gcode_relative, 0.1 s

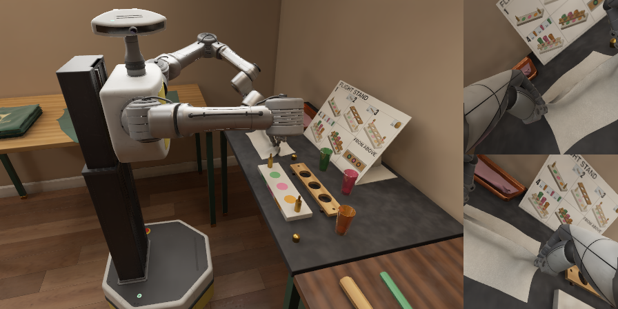R 578 11 56, 1 0 -100, 100 2 1, 0, tips 18 47 133, 17 60 137, 7 47 74, -11 44 65. L 573 217 56, 0 0 -100, -100 -2 0, 0, tips 18 -44 132, 18 -60 134, 7 -49 68, -12 -47 60. Base. Camera 207 -987 670, 15 83 -54, 98 -17 0

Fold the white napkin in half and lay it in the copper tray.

T1 M100 (middle) 0.0 0.0 -0.9
